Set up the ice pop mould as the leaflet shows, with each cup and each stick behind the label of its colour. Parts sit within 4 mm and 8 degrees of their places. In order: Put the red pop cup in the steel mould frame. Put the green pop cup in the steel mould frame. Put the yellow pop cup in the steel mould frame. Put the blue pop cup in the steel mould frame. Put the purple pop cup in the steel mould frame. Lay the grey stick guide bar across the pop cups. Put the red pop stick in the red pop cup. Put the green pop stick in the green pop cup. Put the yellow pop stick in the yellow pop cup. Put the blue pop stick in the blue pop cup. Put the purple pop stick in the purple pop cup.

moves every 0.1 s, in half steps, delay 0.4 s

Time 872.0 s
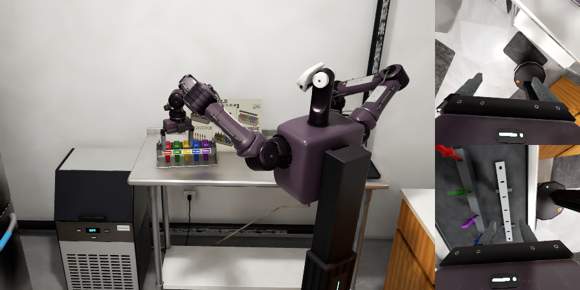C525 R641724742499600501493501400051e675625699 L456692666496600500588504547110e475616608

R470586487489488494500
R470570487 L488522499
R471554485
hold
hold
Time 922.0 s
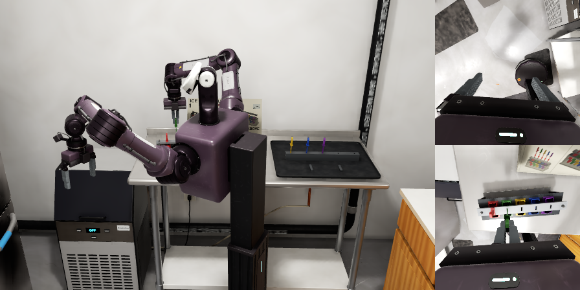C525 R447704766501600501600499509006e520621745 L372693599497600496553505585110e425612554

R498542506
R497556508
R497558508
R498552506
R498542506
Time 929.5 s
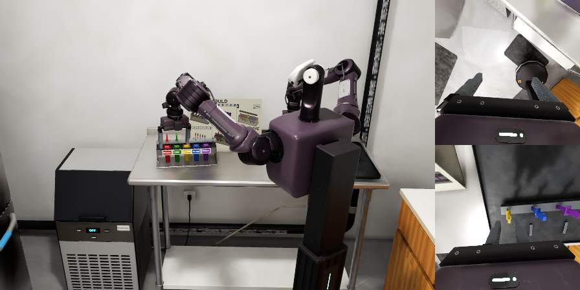C525 R598724773500600500600500496029e637628732 L452692673494600500589506544110e470615615

R516522528
R519536528
R519540528
R518538529
R518534529
R515530529502508497500
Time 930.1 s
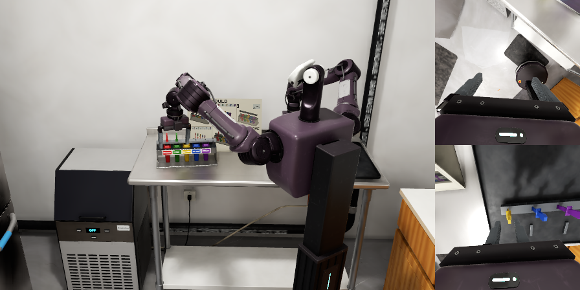C525 R598726773500600500600500496029e637629732 L452692673494600500589506544110e470615615

R514520531
hold
hold
R515506529501508498471
hold
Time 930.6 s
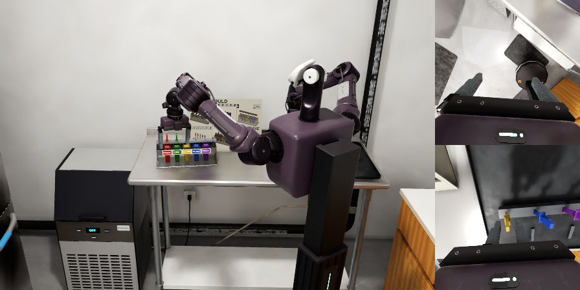C525 R599734773500600500600500496029e637632734 L452692673494600500589506544110e470615615

hold
hold
hold
hold
hold
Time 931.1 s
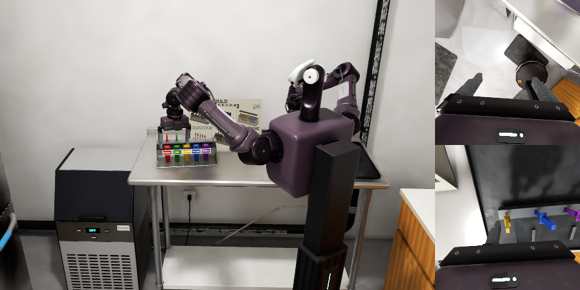C525 R599735773500600500600500495029e637633735 L452692673494600500589506544110e470615614

hold
R515486529
R515466527498506496500
R514454524
R514446524498510496500
R513436523498520496500
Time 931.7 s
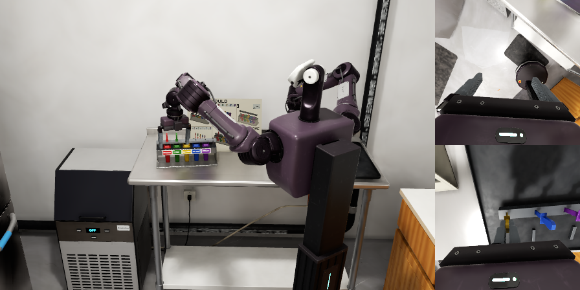C525 R598735773500600500600501495006e637633735 L452692673494600500589506544110e470615614

R510426520498530496500
R507418521497536498500
R506416525497538498500
R508432539498536499500
R508456555498534499500
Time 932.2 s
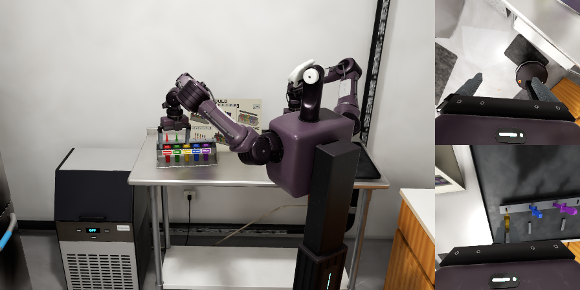C525 R599722773500600500600500493006e637626730 L452692673494600500589506545110e470615614

R509480560497528500500
R510498559497520500500e568490472
R510506549498516499500e578490472
L494524498
hold
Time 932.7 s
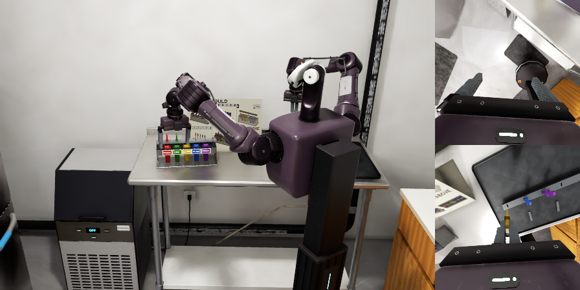C525 R599698776500600500593500464006e634619726 L452692673494600500589506544110e470615615

hold
R509506530
L494522498491496495500
hold
R508506532
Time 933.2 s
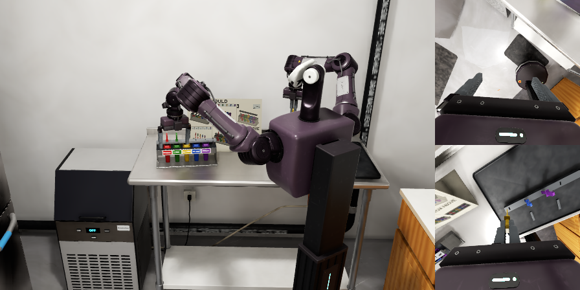C525 R599697780500600500591500458006e631620728 L452692674494600499589506544110e470615615

hold
R509504530
hold
hold
B502502503
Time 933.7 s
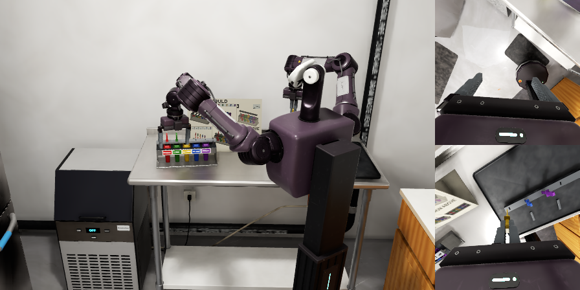C525 R599697780500600500591500458006e631620728 L452692673494600499589506545110e470615615

B507507513
B515516528
R500506533 B524525542
R494506533 L475534496 B531532553
B537539563
R520506520 L513518490 B541543569
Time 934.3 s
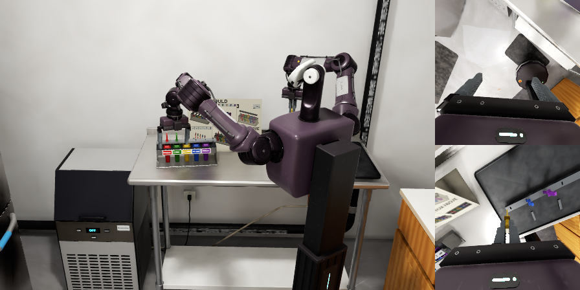C525 R596697781500600500591500459006e628620729 L451692672493600499589507546110e468615614

R541494499500502503500 L543484493499500502500 B545548569
R541480476501494506500 L544450499505502509500 B546549566
R519486469499494504500 L523466493505502509500 B540542562
R514496488 L519482502 B534536560
R526506518 L529486525 B527529553
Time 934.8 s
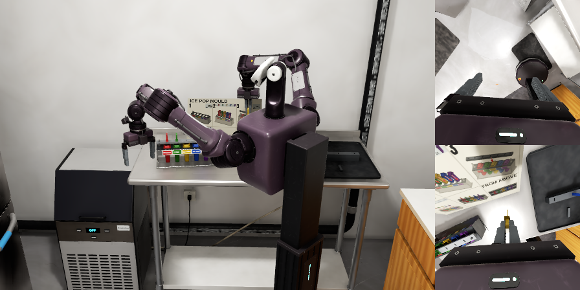C525 R533699788503600499597497477006e587621741 L415699646500600494576504565110e452616591

B519522542
R530504526496500505500 B511514529
B504506514
L506494505
L494500508
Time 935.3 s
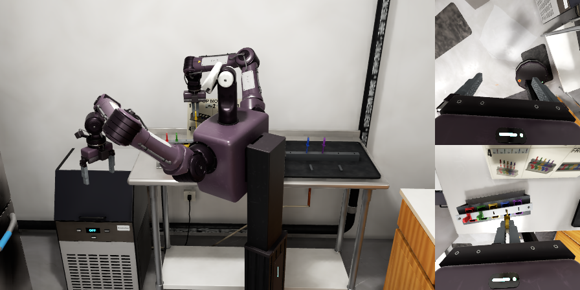C525 R472696771503600501600497502006e542620744 L386695610497600497560504580110e438613561

hold
L490502513501498498500
hold
hold
L503494510
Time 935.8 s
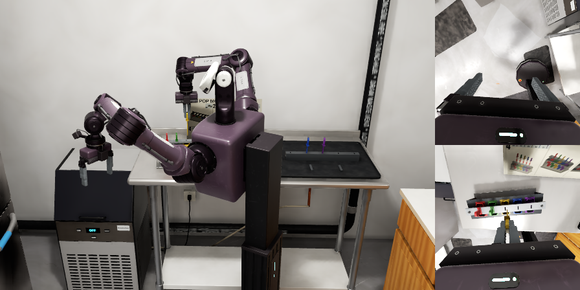C525 R461697768501600499600499509006e533621744 L387692602495600496556506583110e438612556

hold
hold
R503510500 L502500507
R499518494502500501500
R496516499
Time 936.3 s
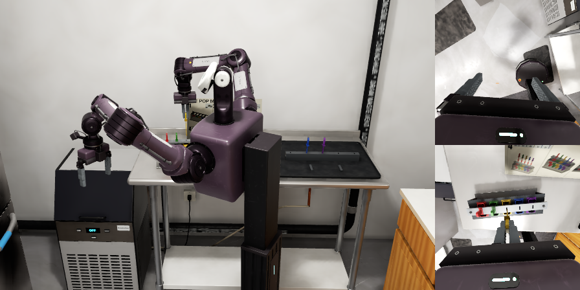C525 R460697768501600499600499509006e533621744 L385693602496600496556506583110e438612556

R496510502
R496506505
hold
hold
hold
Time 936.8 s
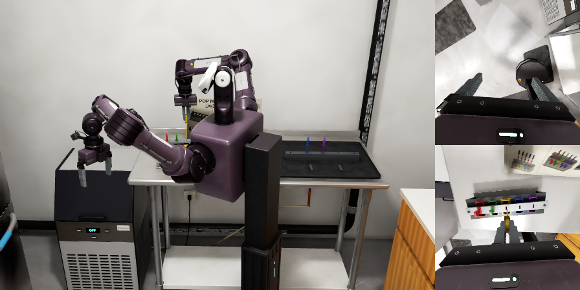C525 R460700766501600500600499509006e534622744 L386693602496600496556506583110e438612555

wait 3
R501496508
R501494508
hold
R499498507
hold
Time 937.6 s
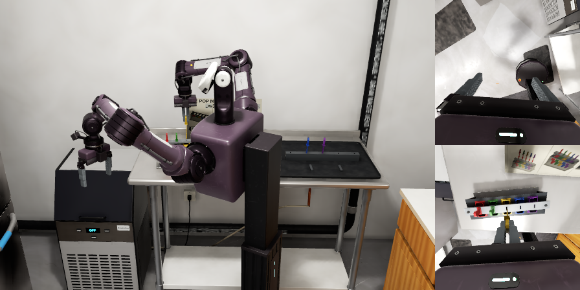C525 R460701766501600500600499509006e534622745 L386693602496600496556506583110e438612555

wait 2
R497500508
R495502509
R494502511
R494502511
R497504508
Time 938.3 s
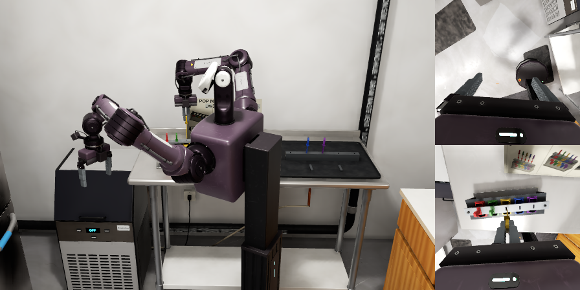C525 R460700767501600500600499509006e534622745 L386693602496600496556506583110e438612555

R498506506
R498508506
R498508506
R499508504
R499506504
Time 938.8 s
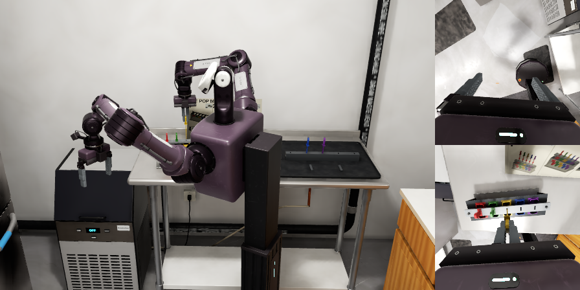C525 R460702768501600500600499509006e533622745 L386693602496600496556506583110e438612555

R498508506
hold
R499502507
hold
hold
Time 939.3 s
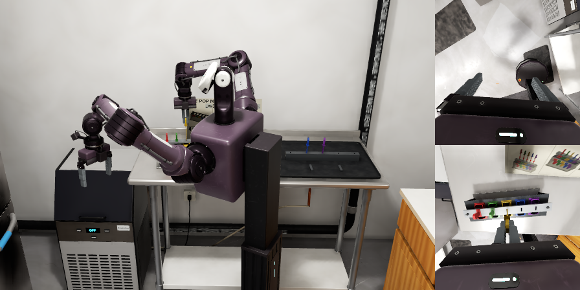C525 R460704767501600500600499509006e533623745 L386693602496600496556506583110e438612555

R498498506
R498508506
R498528506
R498546506
R498558506
